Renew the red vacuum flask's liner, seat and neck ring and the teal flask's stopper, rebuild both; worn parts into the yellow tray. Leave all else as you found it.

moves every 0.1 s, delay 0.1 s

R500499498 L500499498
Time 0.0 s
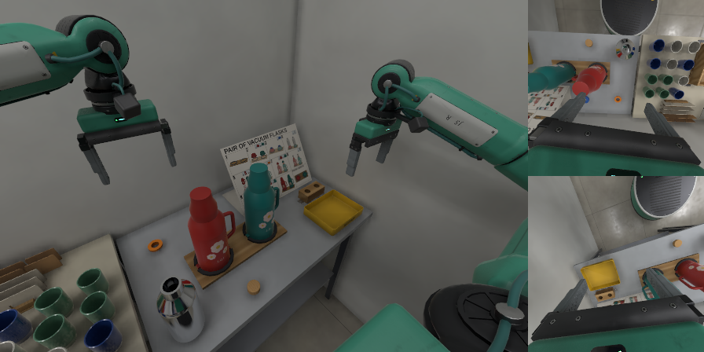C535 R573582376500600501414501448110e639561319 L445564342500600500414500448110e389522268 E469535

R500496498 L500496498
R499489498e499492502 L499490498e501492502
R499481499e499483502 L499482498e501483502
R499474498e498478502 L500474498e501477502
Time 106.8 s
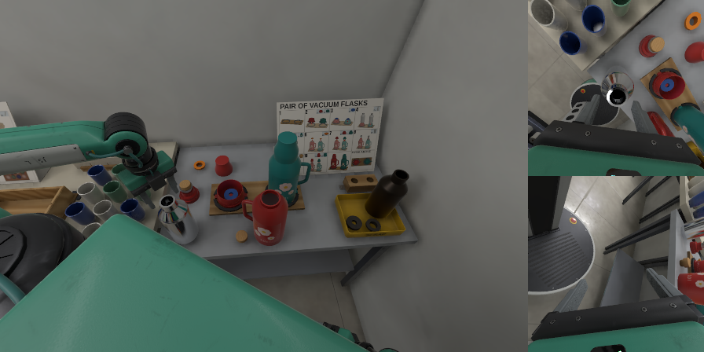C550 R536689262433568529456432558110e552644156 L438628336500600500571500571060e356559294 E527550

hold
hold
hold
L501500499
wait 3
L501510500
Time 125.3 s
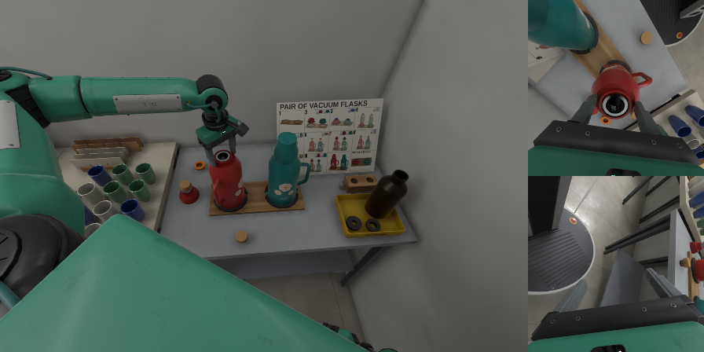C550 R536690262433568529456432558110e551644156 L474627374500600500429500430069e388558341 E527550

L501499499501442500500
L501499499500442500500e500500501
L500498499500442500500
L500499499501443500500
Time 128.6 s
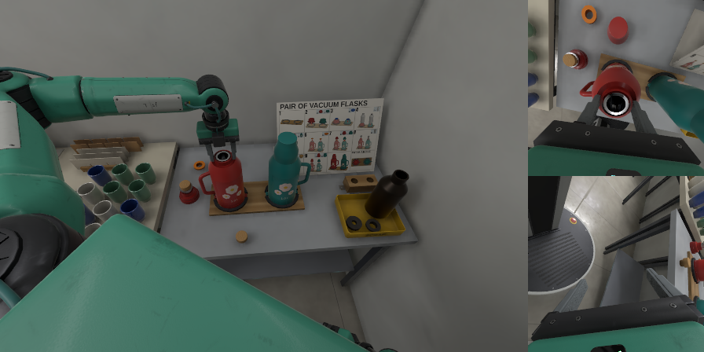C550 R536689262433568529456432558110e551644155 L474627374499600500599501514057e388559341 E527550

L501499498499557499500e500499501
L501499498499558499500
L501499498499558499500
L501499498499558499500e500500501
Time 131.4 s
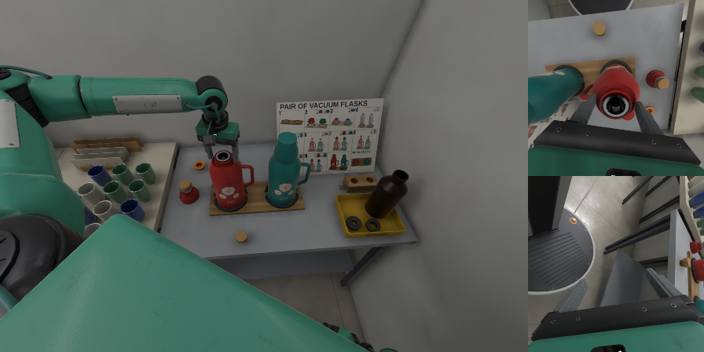C550 R536689262433568529456432558110e551644155 L474628374500600500402500520072e388558341 E527550

L500478499
L498476505500498500500
L496482514500496500492
L493498527500492500500
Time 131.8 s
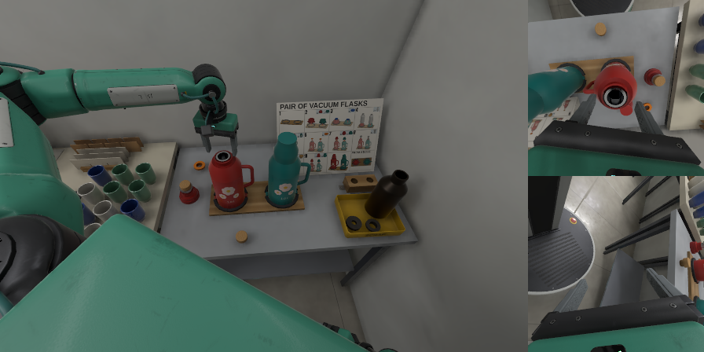C550 R536689262433568529456432558110e551644156 L473622375500600500402500519072e388556340 E527550

L490513539500486500500
L485527547500481500500
L481534549501479500500
L473537545501478500500
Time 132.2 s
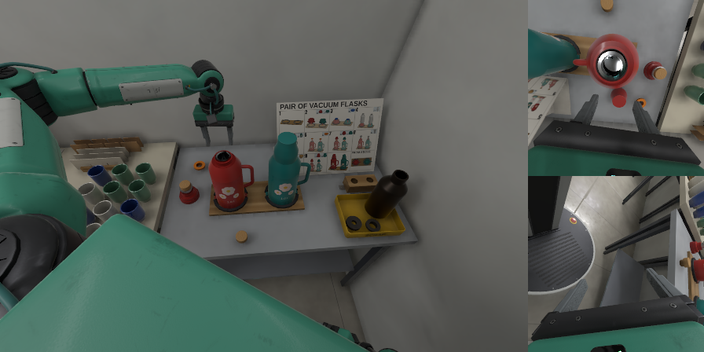C550 R536689262433568529456432558110e551644155 L468628393501600499400501497064e390558342 E527550

L466538540501477501500
L458539533501477501500e502510501
L453539526501477500500e496509496
L453542519501477500500e496511496
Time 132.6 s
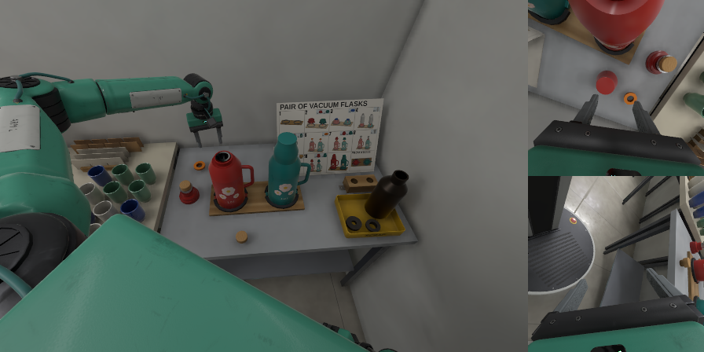C550 R536690262433568529456432558110e551644155 L453645409500600499406500465064e393563344 E527550

L456548515501477500500e500516499
L468552511501479500500e506518502
L478553507501481501500
L489544502501487501500
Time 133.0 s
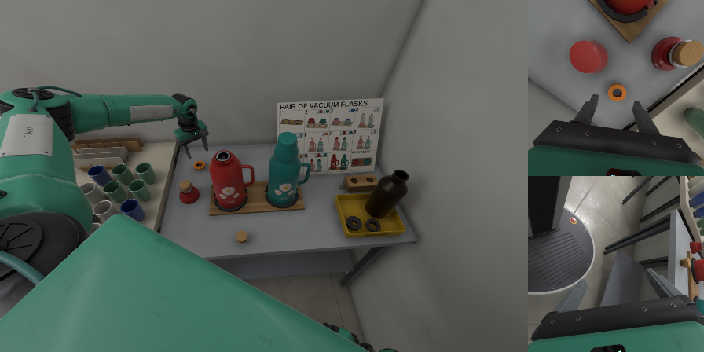C550 R536690262433568529456432558110e551644155 L437665416501600500422500437064e393569343 E527550

L495532500501493500500
L499516499501497500500
L500505499
hold
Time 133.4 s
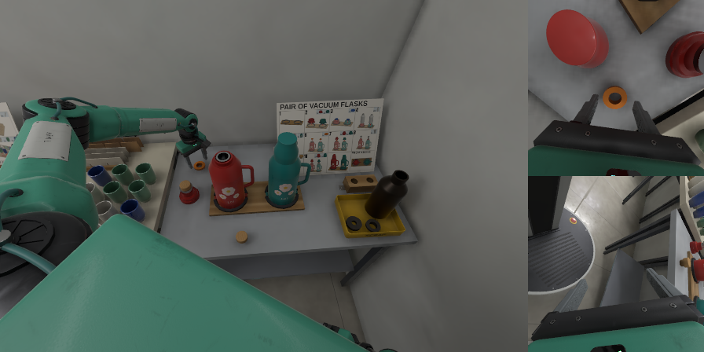C550 R536690262433568529456432558110e551644155 L435677416500600500429500430064e397575345 E527550

hold
hold
L501505499
L501512500
L501514500
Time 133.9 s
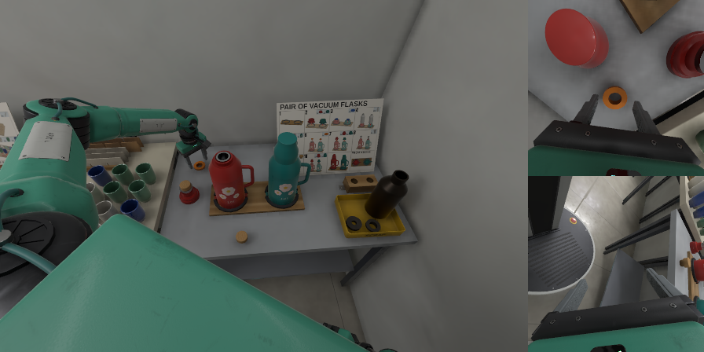C550 R536690262433568529456432558110e551644155 L435678416500600500429500430064e397576345 E527550

L501510500
L501505499500500500500
L501500498500500500460
L501498498500500500460
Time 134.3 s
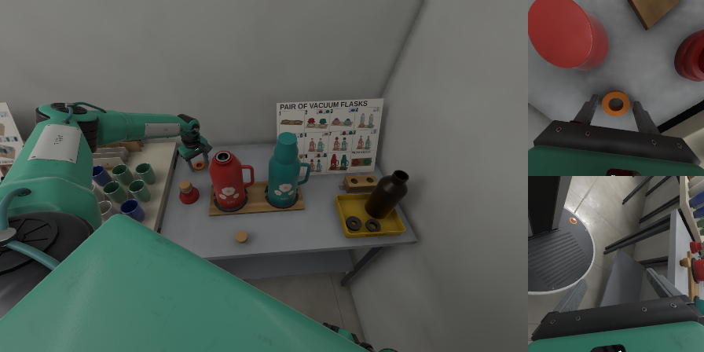C550 R536690262433568529456432558110e551644155 L435683417500600500429500430064e400578346 E527550

L500498499500500500460
L500498499500500500490
L500497499500500500490
L500486499500500500490
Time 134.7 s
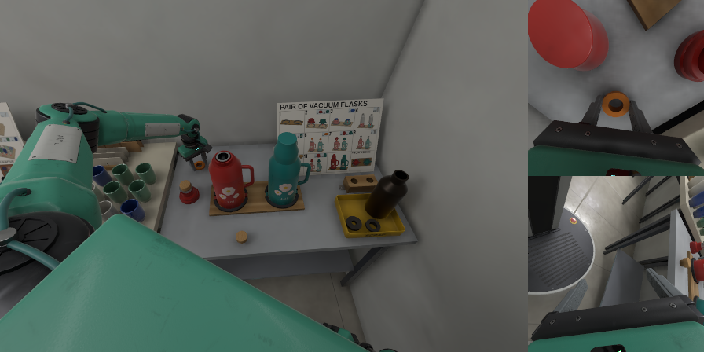C550 R536690262433568529456432558110e551644155 L435683417500600500429500430048e400578346 E527550

L501473499500498500500
L502457497500491500500
L505446494500484500500
L508439491500478501500e483473492
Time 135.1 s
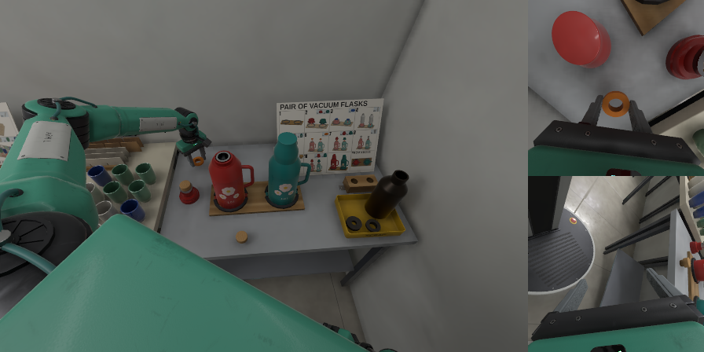C550 R536690262433568529456432558110e551644155 L436673416500600500432500426047e396574344 E527550

L512439487500475501500
L517441481500474500500
L521444476500474500500
L526449471499474500500
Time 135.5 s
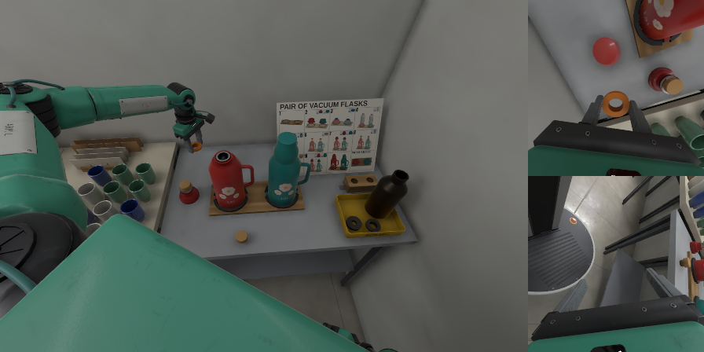C550 R536690262433568529456432558110e551644155 L440648411500600501461501408047e388563340 E527550

L530454466499474500500
L534460462499474500500
L537465459500474500500
L539468457500474500500e503491501
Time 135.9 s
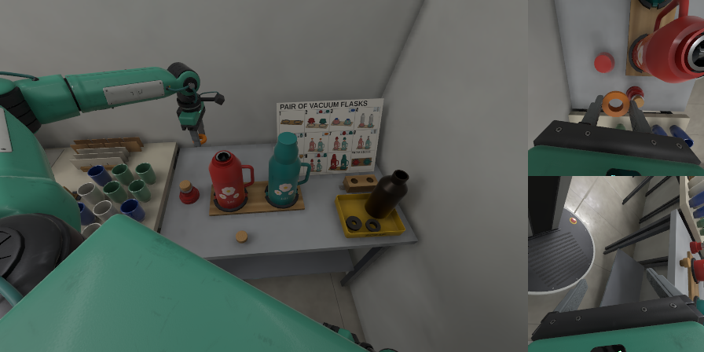C550 R536690262433568529456432558110e551644155 L452629398500600500497500400047e384559337 E527550

L538471456499474500500e506491505
L536476460499478500500e508492507
L532482465499482500500
L523490474500489500500
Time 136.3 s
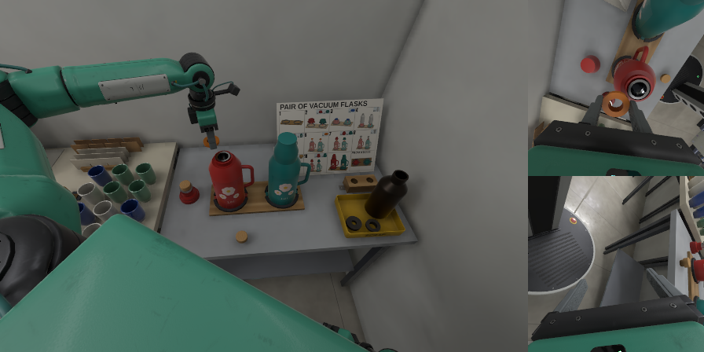C550 R536690262433568529456432558110e551644156 L467618381500600500533500405047e385556338 E527550

L515498483500495500500
L507506491
L503510496
L501507498
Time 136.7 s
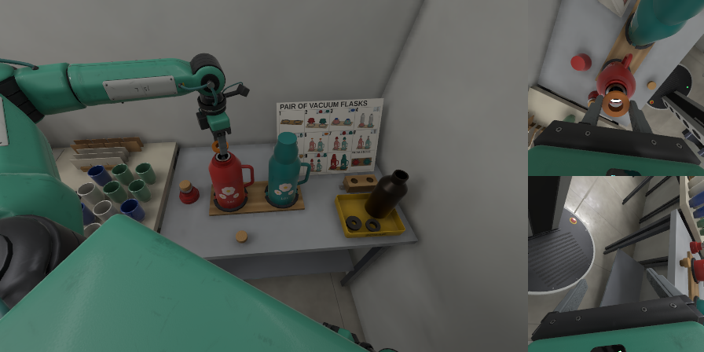C550 R536689262433568529456432558110e551644156 L473616374500600500542500409047e387555340 E527550

L500502499
hold
hold
hold
L501500499
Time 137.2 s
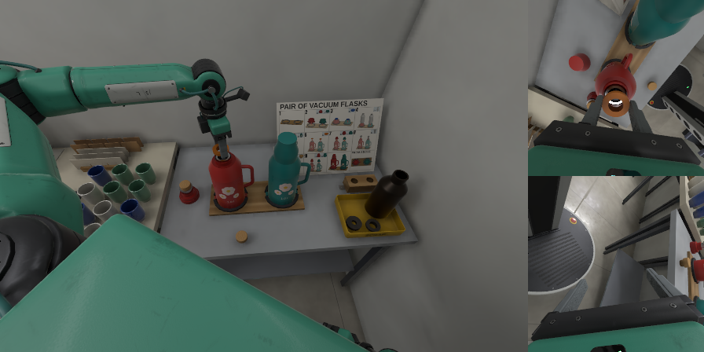C550 R536689262433568529456432558110e551644155 L473618374500600500542500409047e388556340 E527550

L501502499
L502504500
L502505500
L501505500
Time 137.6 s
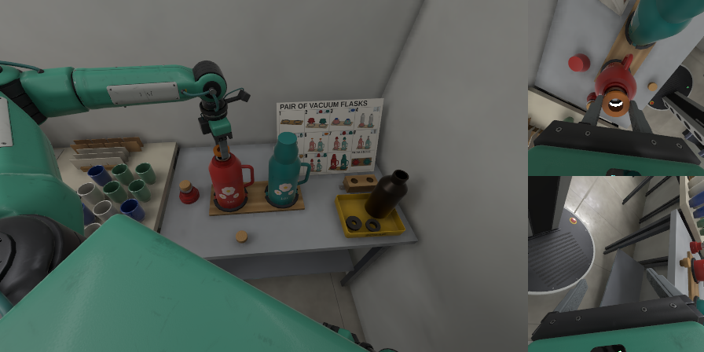C550 R536689262433568529456432558110e551644155 L474620374500600500542500409047e388556340 E527550

L501504499
L501504499
L501504499
L500505499
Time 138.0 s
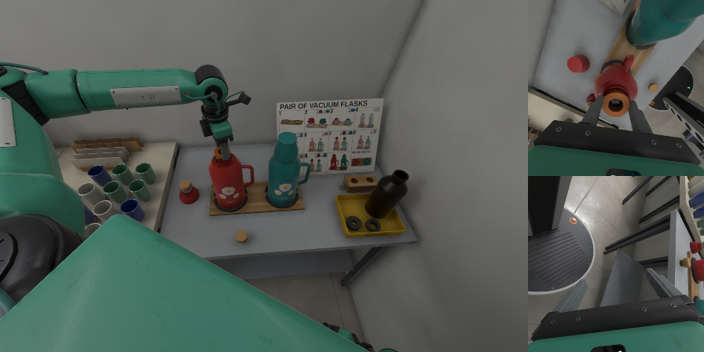C550 R536689262433568529456432558110e551644155 L474622374500600500542500409047e388557341 E527550

L500505498
L500505498
L501504498
L501503499
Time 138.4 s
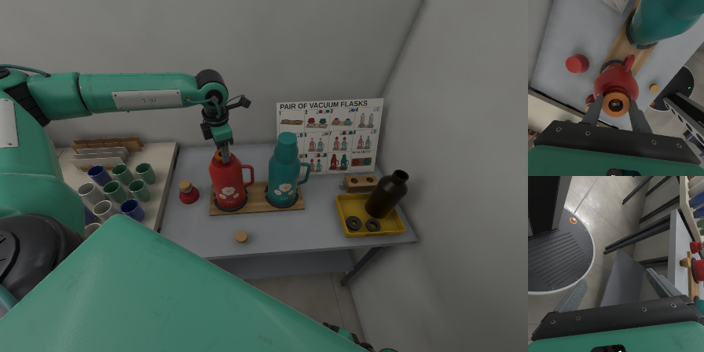C550 R536689262433568529456432558110e551644155 L474625374500600500542500409047e388558341 E527550

hold
hold
L500499499
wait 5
L500499498500500500517
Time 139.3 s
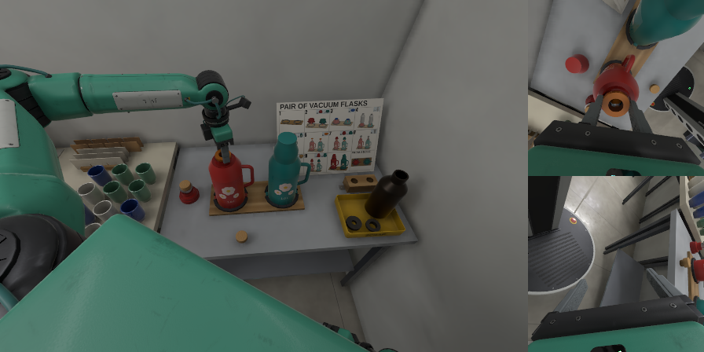C550 R536689262433568529456432558110e551644156 L474625375500600500542500409047e389558341 E527550

hold
hold
L501499499
L501494499
L500486499
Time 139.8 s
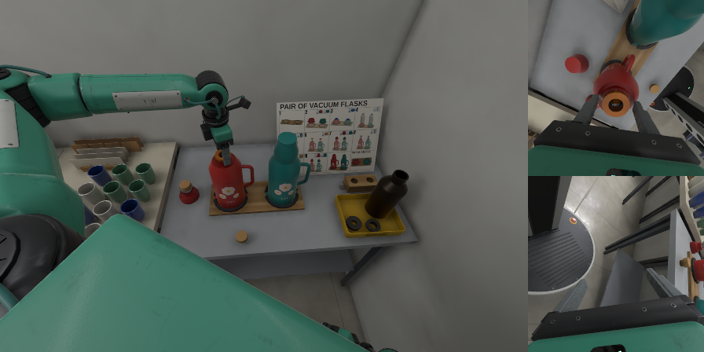C550 R536689262433568529456432558110e551644155 L474625374500600500542500409064e389558341 E527550

L496483496500499500500
L490489492500497500500
L481500486500490500527
L471512481500481500500
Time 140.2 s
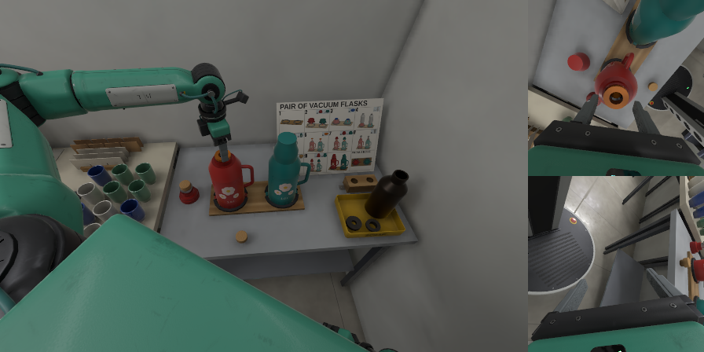C550 R536689262433568529456432558110e551644155 L472621373500600500544500410064e386557339 E527550

L462522479500473500500
L455528482500467500500
L453531492500465500500
L454532506500464501500
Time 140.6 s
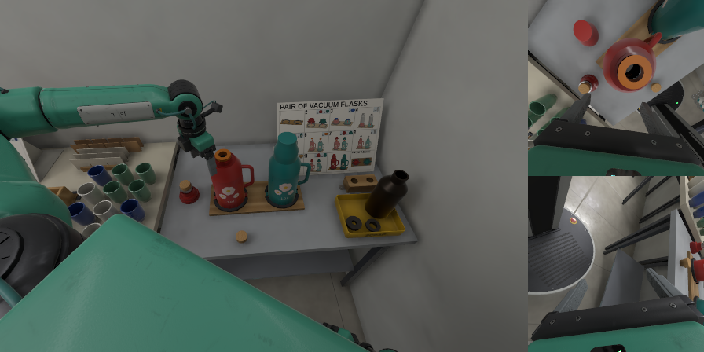C550 R536689262433568529456432558110e551644156 L457629366500600500573500431091e374559327 E527550

L457534518500464501500
L462536525500464500500
L469539523501467500500
L479541516501471501500
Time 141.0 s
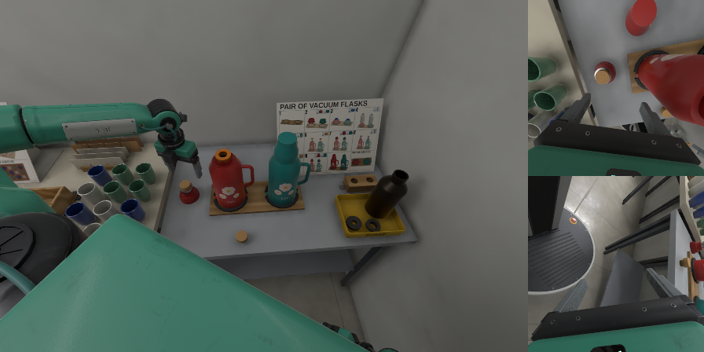C550 R536689262433568529456432558110e551644156 L439644373501600499597499478091e369561319 E527550

L488537509501478501500
L496527503501488500500
L499515500501496500500
L500505499
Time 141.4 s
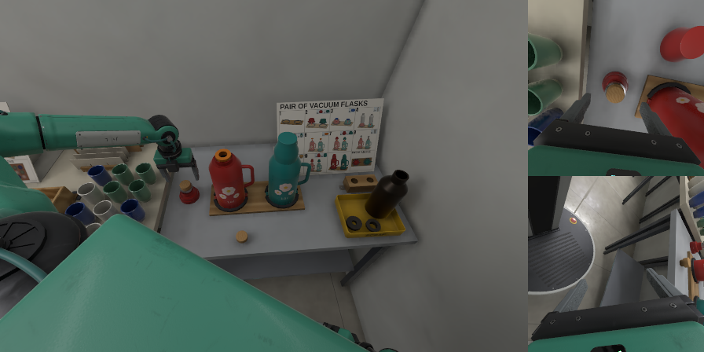C550 R536689262433568529456432558110e551644155 L433659378500600499599500510091e371563322 E527550

hold
L501499499500500500500
hold
hold
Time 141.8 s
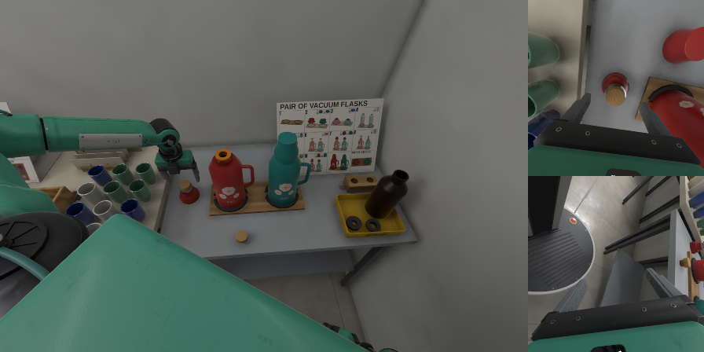C550 R536689262433568529456432558110e551644156 L433661378500600500599500511091e371564323 E527550

hold
L500509498e503499505
L499520499
L499527500
L499531499
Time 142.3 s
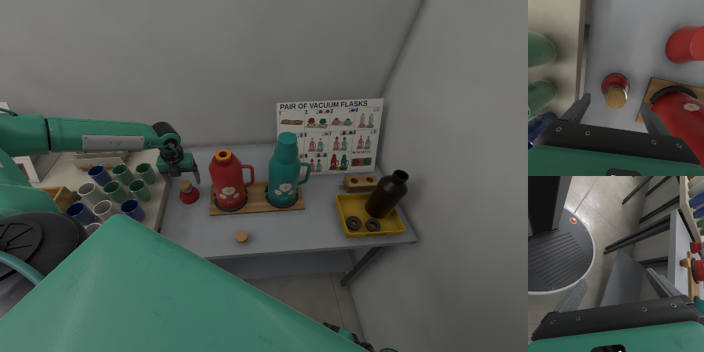C550 R536689262433568529456432558110e551644156 L433665378500600500599500511091e373564325 E527550

L500532498
L500530498
L501525499
L500518499
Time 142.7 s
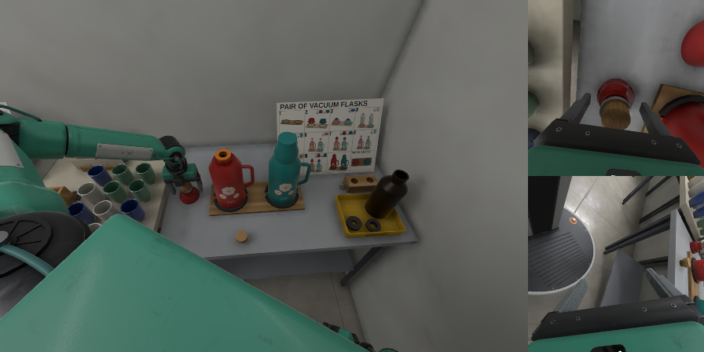C550 R536689262433568529456432558110e551644156 L432679378500600499599500511091e377568329 E527550

L500509499
L500502499501500500460
L501498499501500500460
L501498498500500500460
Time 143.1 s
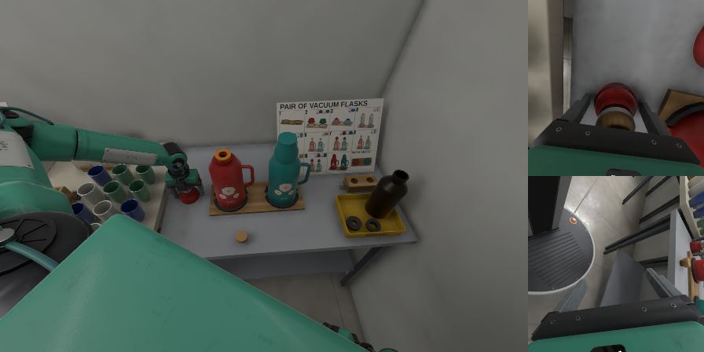C550 R536689262433568529456432558110e551644155 L432684378500600500599500511081e379570331 E527550

L500498499500500501490
L500496499500500501490
L501485499500500500490
L501470499500498500500
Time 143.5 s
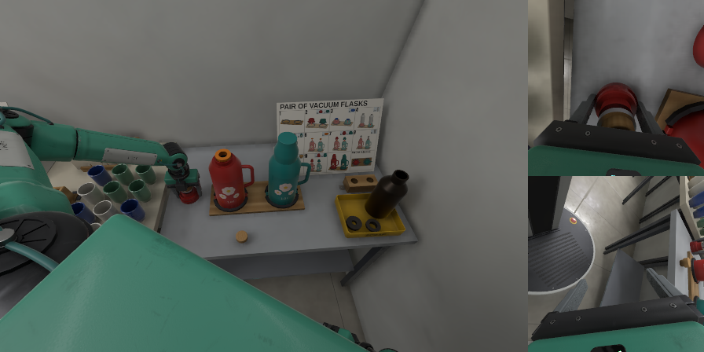C550 R536689262433568529456432558110e551644155 L432684378500600500599500511074e379570331 E527550

L501452499500491500500
L503440499500482500500
L507433499500475500500
L511432498500472500500
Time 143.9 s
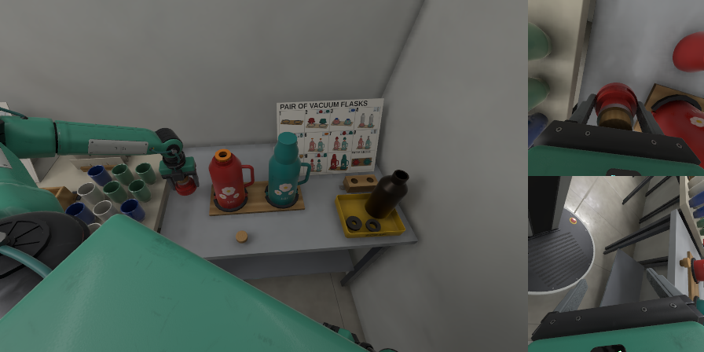C550 R536689262433568529456432558110e551644155 L433666378500600500597500524073e373565324 E527550

L516433498500470500500
L521434497500469500500
L530438496499470500500e505492509
L538442495499470500500e512492518
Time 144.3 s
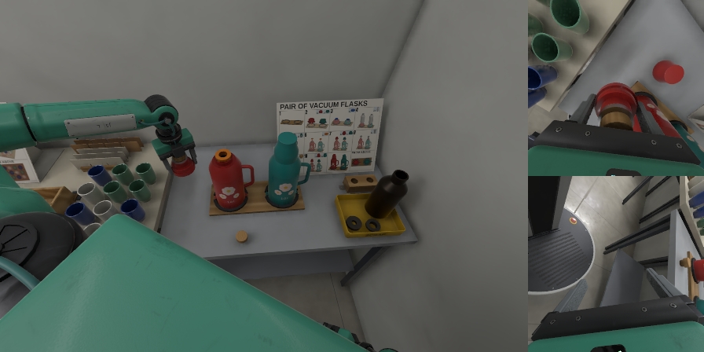C550 R536689262433568529456432558110e551644156 L439639377500600501579499561073e369561320 E527550

L548450495500469500500e520492527
Re500501500 L554458494500470500500e527492532
L554469494500473500500e530492533
L550478494500477500500
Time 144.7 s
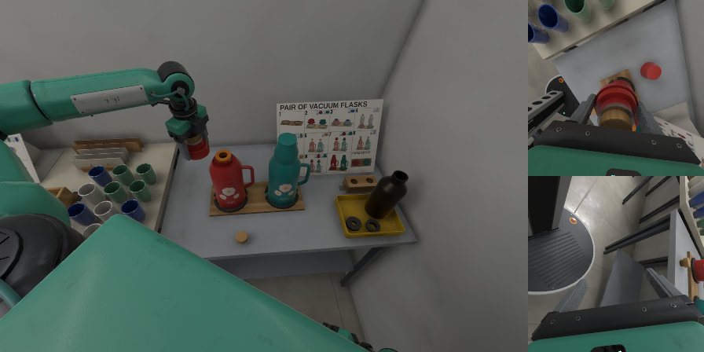C550 R536690262433568529456432558110e551644156 L457618376500600500546500589073e377558329 E527550

L537494494500484500500
L523506496500491500500
L510514497
L504514498
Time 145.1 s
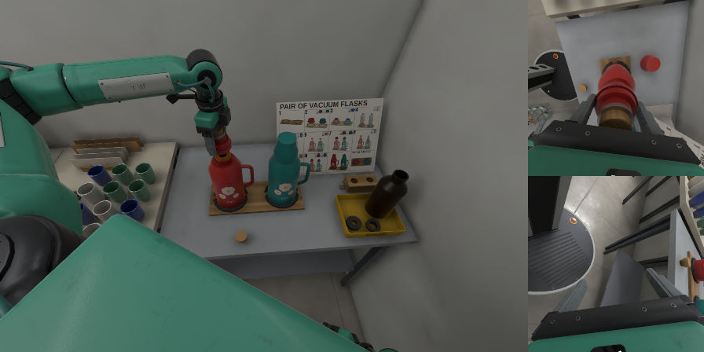C550 R535689262433568529456432558110e551644155 L473614374500600500522500597073e387556339 E527550

L501509498
hold
hold
hold
hold
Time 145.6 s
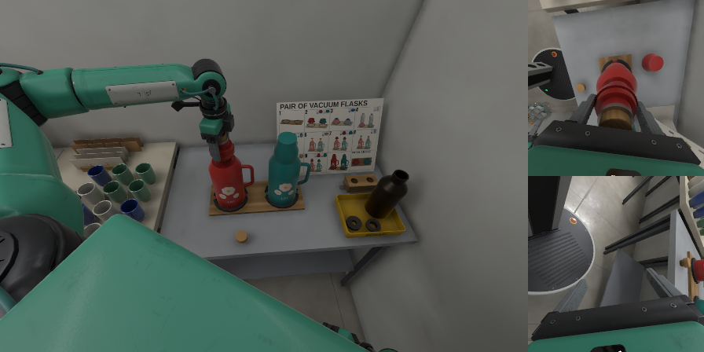C550 R536689262433568529456432558110e551644155 L474618374500600500522500598073e388557340 E527550

L500500500
L501501501
L501503501
L501504500
L500504498
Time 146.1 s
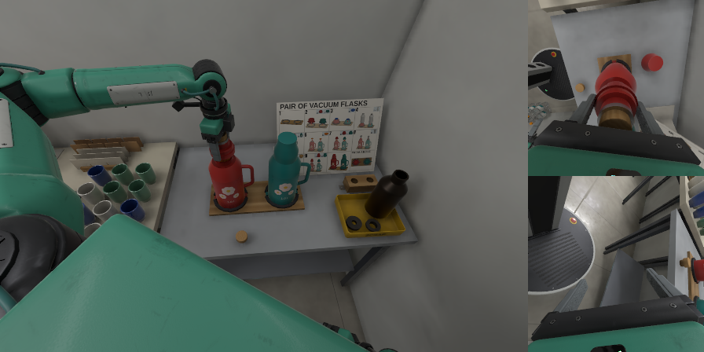C550 R536689262433568529456432558110e551644155 L474619374500600500522500598073e388557340 E527550

L500504498
L500504498
L500504499
L500504499
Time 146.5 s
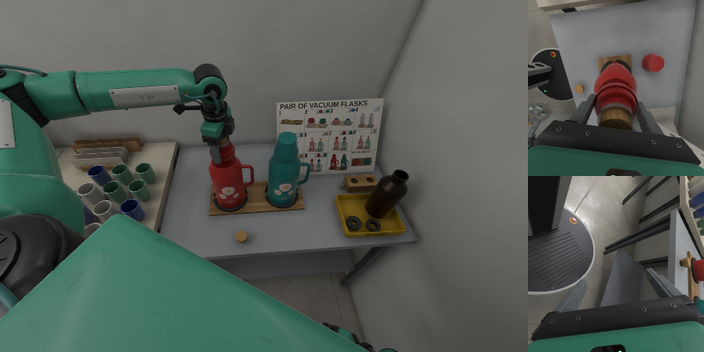C550 R536689262433568529456432558110e551644155 L474622374500600500522500598073e388558340 E527550

L500504498
L500504498
L500504498
L500505499
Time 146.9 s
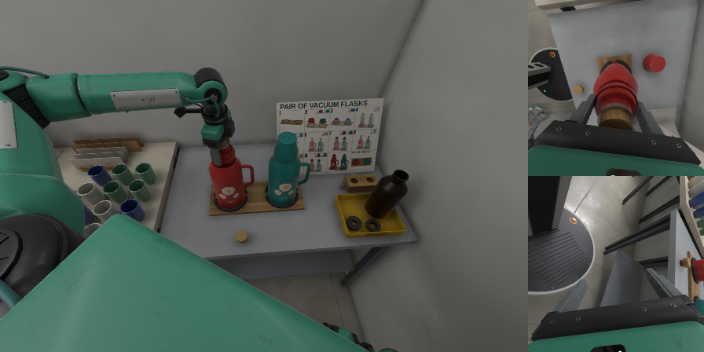C550 R536689262433568529456432558110e551644155 L474624374500600500522500598073e388558340 E527550

L501505499
L501504499
L500504498
L500503498
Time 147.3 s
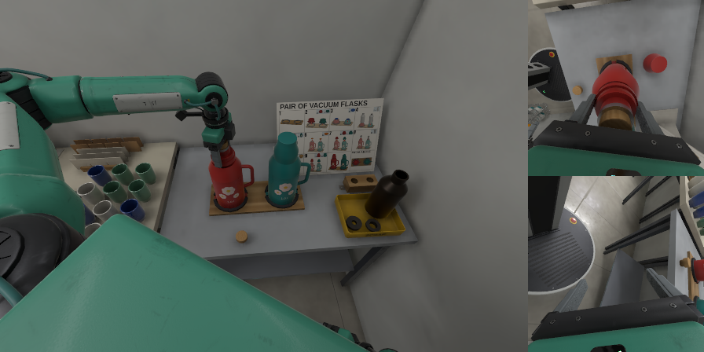C550 R536689262433568529456432558110e551644155 L474626374500600500522500598073e388559341 E527550

hold
hold
L501501499500513500500
L501501499500527500500e500497501
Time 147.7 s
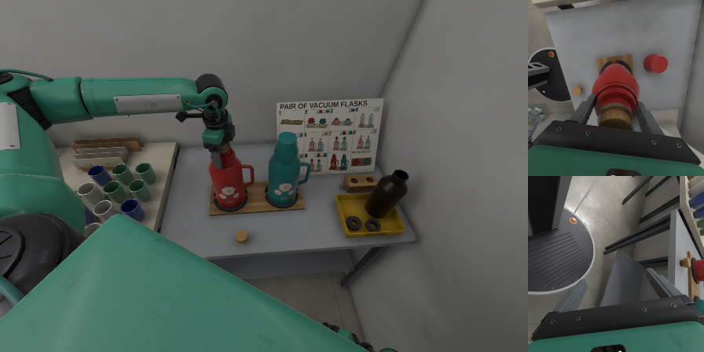C550 R536689262433568529456432558110e551644156 L473627374500600500522500598073e388559341 E527550

L500501499500540500500
L500501499500550500500
L501501499500555500500
L501501498499556500500
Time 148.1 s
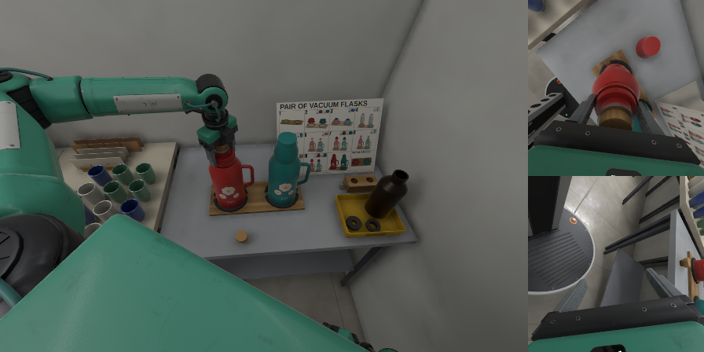C550 R536689262433568529456432558110e551644156 L473627375500600500568500573074e388559341 E527550

L500501498499557500500e500498501
L500501498499558500500
L500501498499557500500
L500501498500557500500
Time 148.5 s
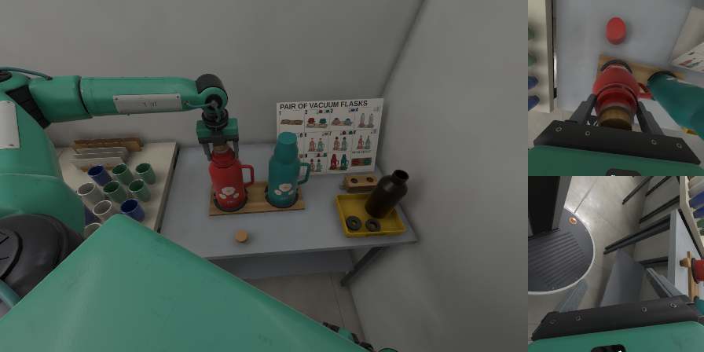C550 R536689262433568529456432558110e551644156 L474627375500600500600500501074e388559341 E527550

L500501498500557500500e500498501
L500501498500557500500
L500501498499557500500
L500501498499556500500
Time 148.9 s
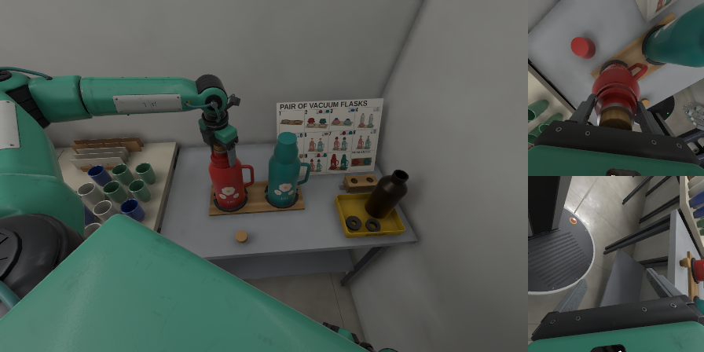C550 R536689262433568529456432558110e551644156 L474627374501600500576500435073e388558341 E527550

L500501498500557500500e500499501
L500501498500557500500
L500501498499557500500
L500501498499557500500
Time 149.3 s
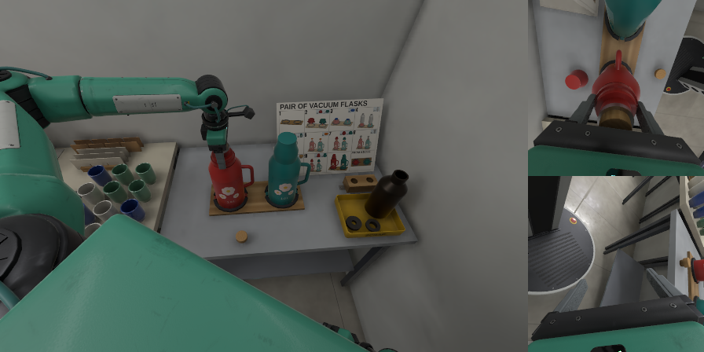C550 R536690262433568529456432558110e551644156 L474628374501600500505500400073e388558341 E527550

L500501498500557500500e501499502
L500501498500557500500
L500501498499556501500
L500501499499557501500
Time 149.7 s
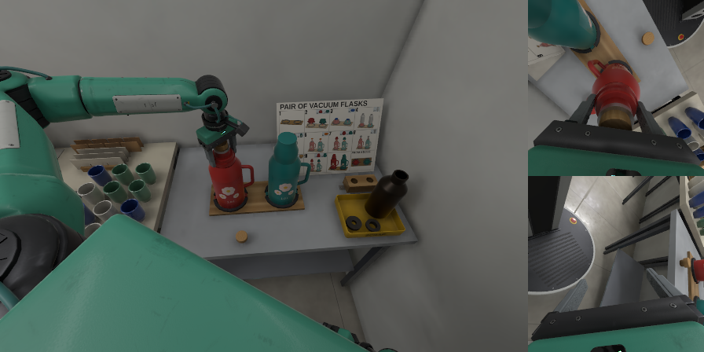C550 R536690262433568529456432558110e551644156 L474628374501600501424501436073e388558341 E527550

L500501498499557500500e501498502
L500501498500556500500
L500501498500555501500
L500501499500551501500
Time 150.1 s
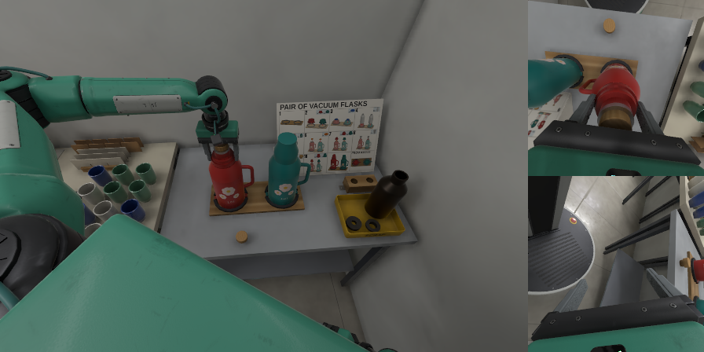C550 R536690262433568529456432558110e551644156 L474628374501600500401501511073e388558341 E527550

L500501499500539500500
L500501498500528500500
Re500501500 L500501498500515501500e502497501
L500501498500505501513
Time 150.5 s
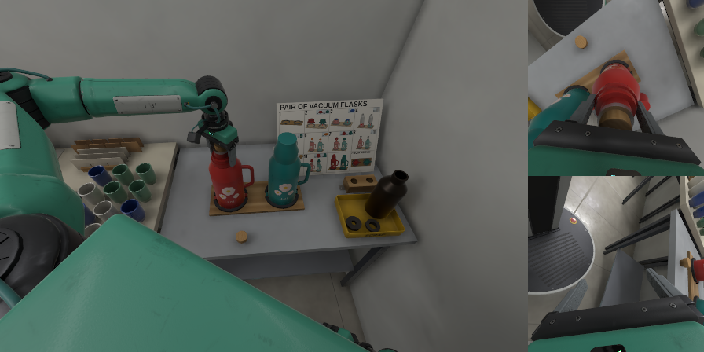C550 R536690262433568529456432558110e551644156 L474628374501600500423500564073e388559341 E527550

hold
hold
hold
L501498499500498500500
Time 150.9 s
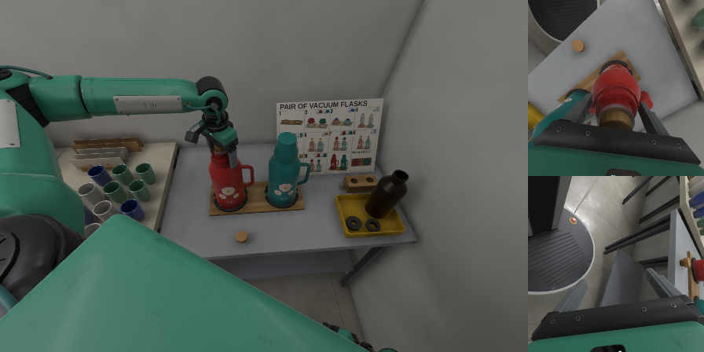C550 R536690262433568529456432558110e551644155 L473629374500600500426500567086e388558341 E527550

L501498499500487500500
L501498499500473500500
L500498499500458500500
L500498499501448500500
